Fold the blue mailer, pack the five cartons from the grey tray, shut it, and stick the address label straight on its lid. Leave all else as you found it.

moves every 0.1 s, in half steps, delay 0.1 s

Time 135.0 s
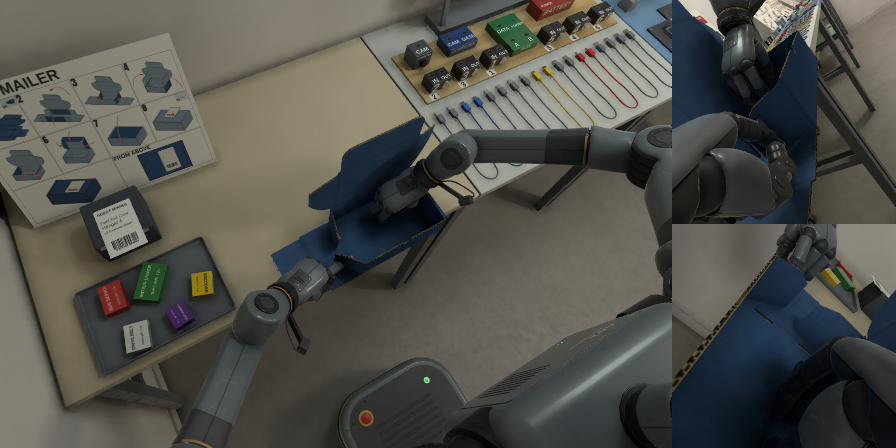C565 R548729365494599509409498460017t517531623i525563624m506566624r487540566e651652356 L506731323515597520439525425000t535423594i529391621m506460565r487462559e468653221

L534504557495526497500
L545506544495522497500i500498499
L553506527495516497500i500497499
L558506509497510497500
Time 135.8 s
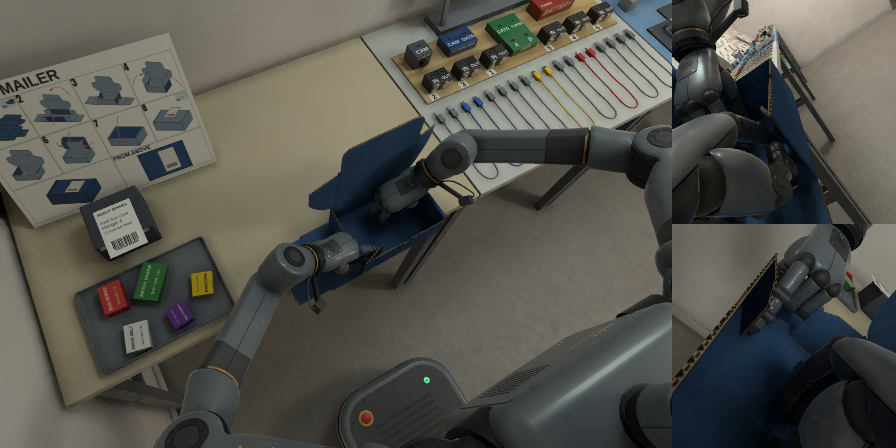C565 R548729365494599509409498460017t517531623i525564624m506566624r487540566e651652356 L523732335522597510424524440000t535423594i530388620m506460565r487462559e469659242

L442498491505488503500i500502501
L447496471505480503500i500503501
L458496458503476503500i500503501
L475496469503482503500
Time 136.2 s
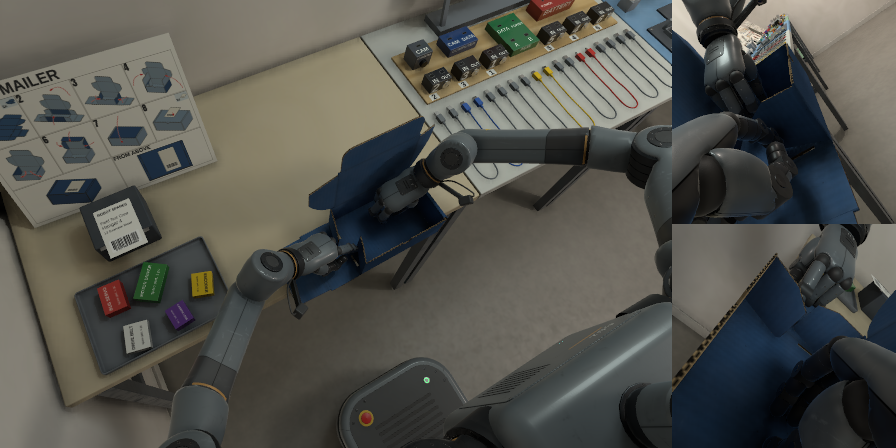C565 R548729365494599509409498460017t517531623i525564624m506566624r487540566e651652356 L511731333519597515429524434000t535423594i530388620m506460565r487462559e468657234

L491500490
hold
hold
hold
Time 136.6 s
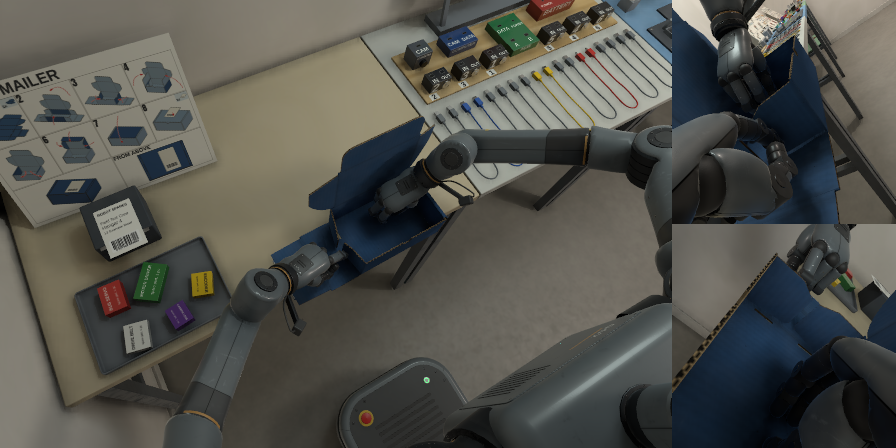C565 R548729365494599509409498460017t517531623i525563624m506566624r487540566e651652356 L507731329516597518434524429000t535423594i530390620m506460565r487462559e467655228

L505502474511494493500
L510504445523488486500
L512510435528486482500
L509512442529486484500
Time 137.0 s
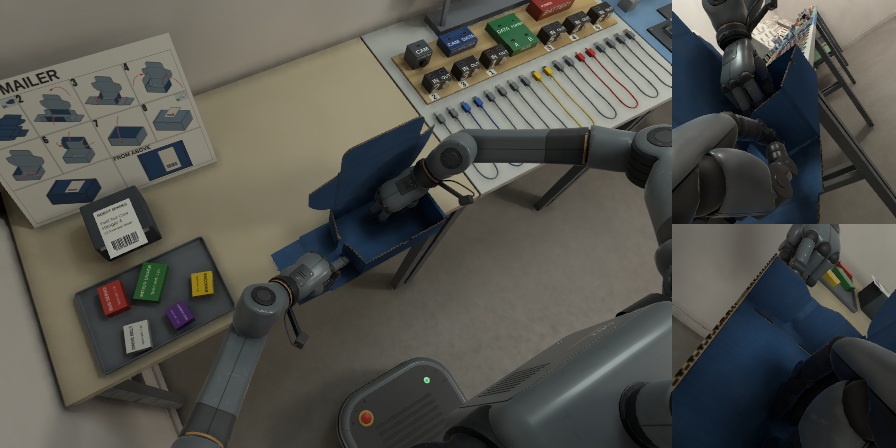C565 R548729365494599508409498460017t517531623i525564624m506566624r487540566e651652356 L509731323520594526438533429000t535423594i530390620m506460565r487462559e470658218

L506514453527484485500
L506516459527484485500
L505520465529486484500
L503524472529486486500
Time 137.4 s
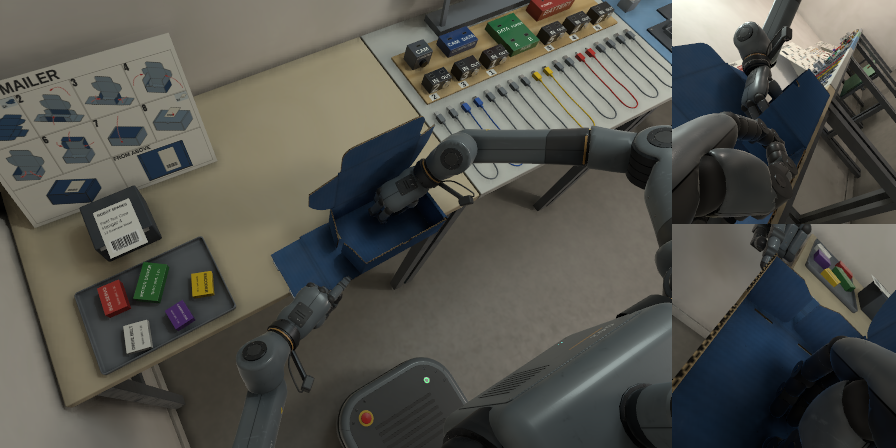C565 R548729365494599509409498460017t517531623i525563624m506566624r487540566e651652356 L511733313527584547451554432000t535423594i530390620m506460565r487462559e483670197

L501526479527484486500
L502528485527484485500
L501530489527484485500
L500532494527484486500
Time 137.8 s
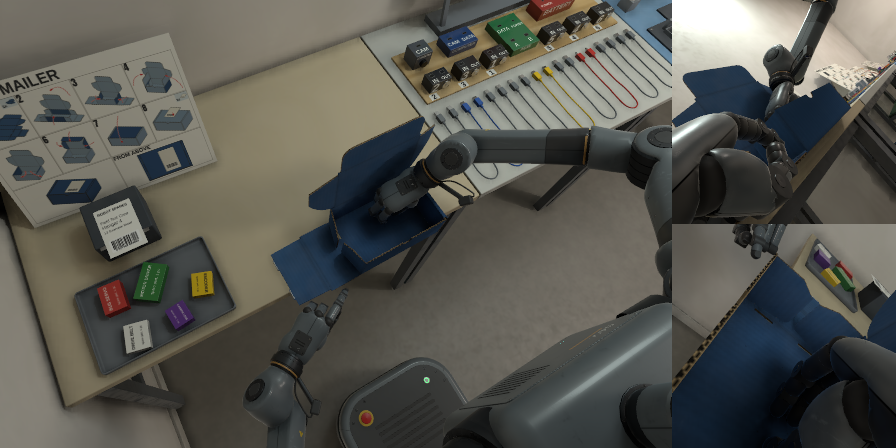C565 R548729365494599509409498460017t517531623i525564624m506566624r487540566e651652356 L512738308530569566465572441000t535423594i530390620m506460565r487462559e500682188

L501536498527486486500
L502538501527486485500
L502540499527486485500
L505542495527486486500
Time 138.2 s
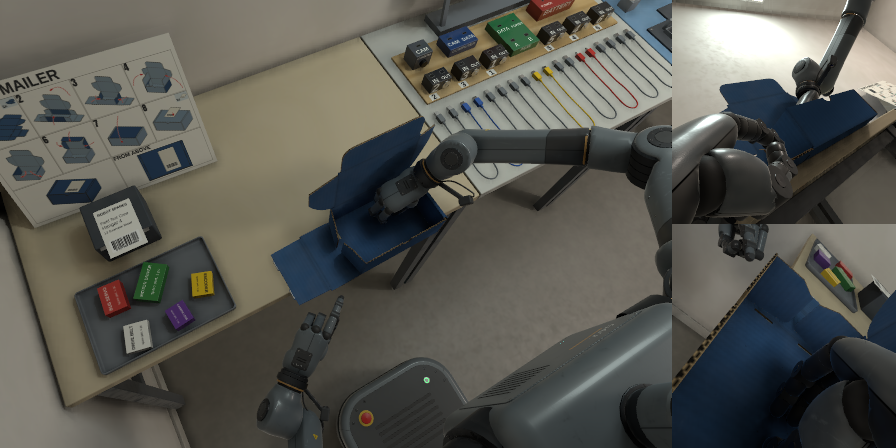C565 R548729365494599509409498460017t517531623i525563624m506566624r487540566e651652356 L512745307528549582479587455000t535423594i530390620m506460565r487462559e513693191

L511544480527486486500
L513542470524486487500
L509526479514492492500
L505510495
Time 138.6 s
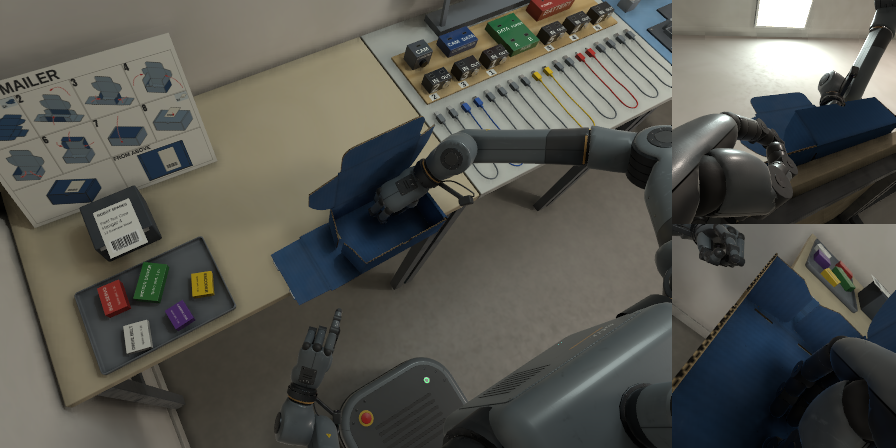C565 R548729365494599509409498460017t517531623i525564624m506566624r487540566e651652356 L513753303523529593492596472000t535423594i530390620m506460565r487462559e523701198

L501502502
L499502502498500501500
hold
Lt500507508i500501501m500501504
Lt497528524i500502502m500501522r500500501
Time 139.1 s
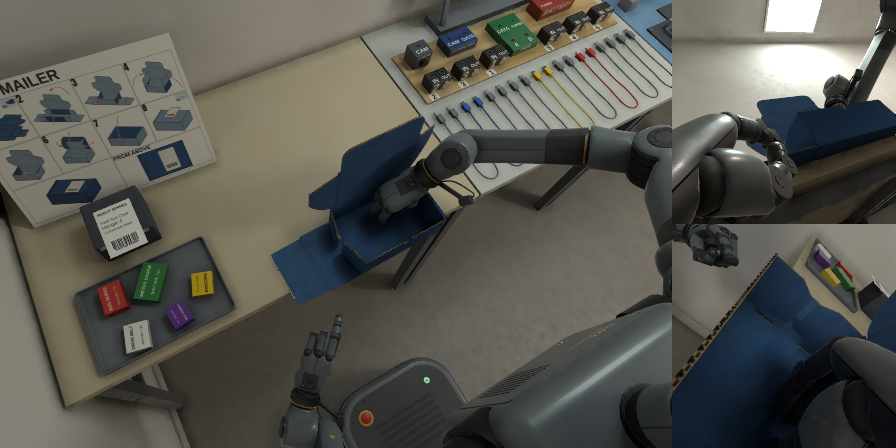C565 R548729365494599509409498460017t517531623i525564624m506566624r487540566e651652356 L514754302522526594494596474000t535423594i530390620m506460565r487462559e524701200

Lt491556530i500503502m500473551r500499504
Lt485576518i500504502m500440552r500498506
Lt485558505i500502501m500442532r500498506
Lt490536496i500501501m500463507
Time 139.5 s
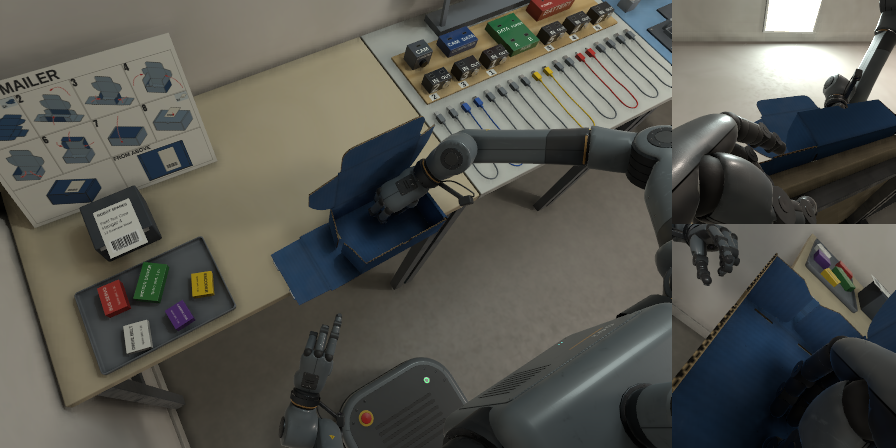C565 R548729365494599509409498460017t517531623i525564624m506566624r487540566e651652356 L514754302522526594494596474046t527476626i529393623m506435617r487461563e524701200

Lm500482500
Lt498507498
hold
hold
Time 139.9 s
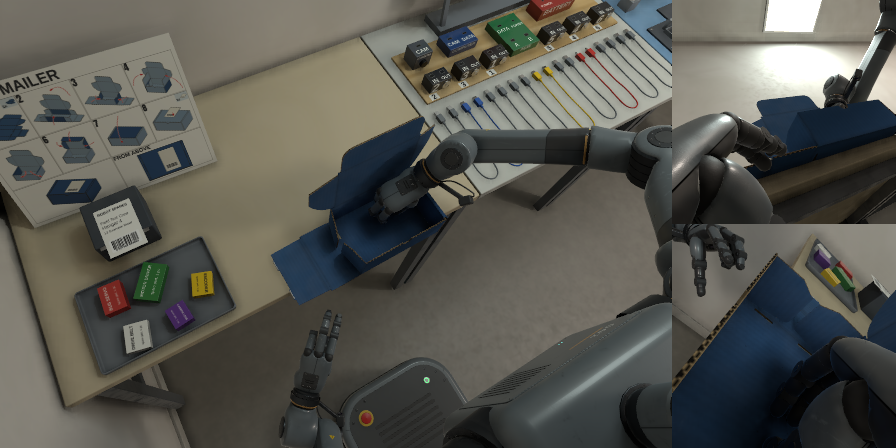C565 R548729365494599509409498460017t517531623i525564624m506566624r487540566e651652356 L514754302522526594494596474096t517512622i529394623m506394625r487460567e524701200

hold
L484496525t500490502i500503501m500504500
L467490548t500489502i499509502m500510500
L462486560t500491501i499511501m500511500
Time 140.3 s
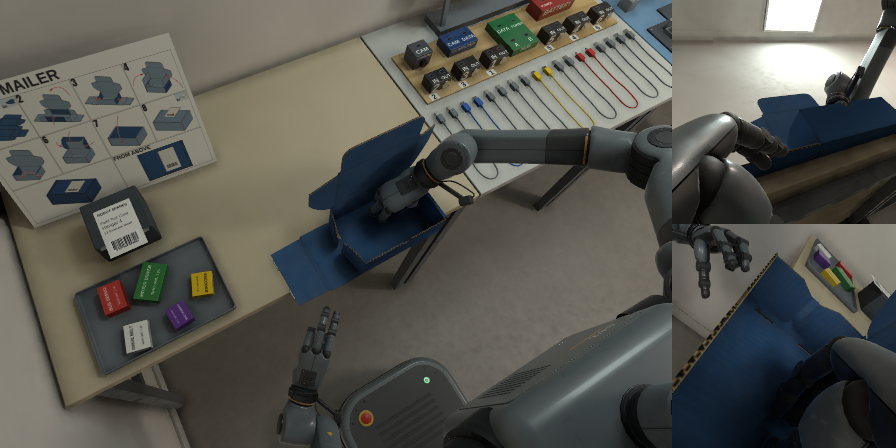C565 R548729365494599509409498460017t517531623i525564624m506566624r487540566e651652356 L512753305522526594494596474096t517508623i529396624m506395625r487460567e523702201

L465484555t500495500i499510500m500511500
L475466531t500496500i500503500m500504500
L486446508t500499500i500499500
L496440499494500502500t500493501i500503500m500502500r500500499
